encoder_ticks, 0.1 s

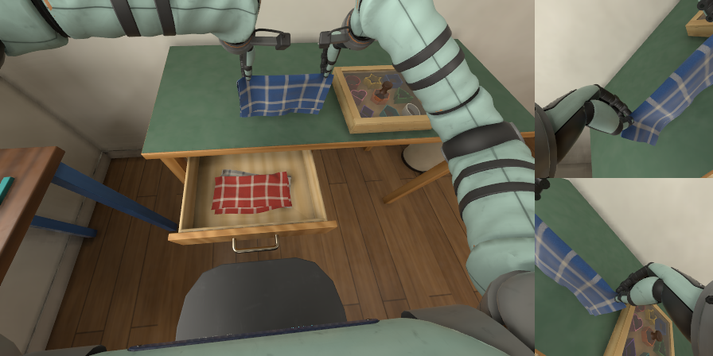R joints 71 49 -28 102 87 -119 86, 613 -197 964, 1 0 -100, 100 0 1, 0, tips 12 39 104, 17 50 105, 4 48 105. L joints 116 38 -87 87 95 -85 104, 613 -2 963, 1 0 -100, -100 0 -1, 0, tips 14 -37 102, 17 -49 104, 3 -45 105. Torso joints 163. Base. Head -5 50. Camera 187 -8 1255, 44 -6 -89, -9 -100 2
2852,2608,1732,3204,3034,694,3022,0,12,39,104,17,50,105,4,48,105,3366,2483,1054,3037,3127,1077,3233,0,14,-37,102,17,-49,104,3,-45,105,163,0,0,2048,1991,2616

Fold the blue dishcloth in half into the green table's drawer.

2855,2620,1711,3262,3072,659,3098,0,15,57,97,17,38,101,3,43,102,3373,2530,1048,3124,3134,1061,3277,0,14,-47,98,17,-41,101,4,-40,103,163,0,0,2048,1990,2616
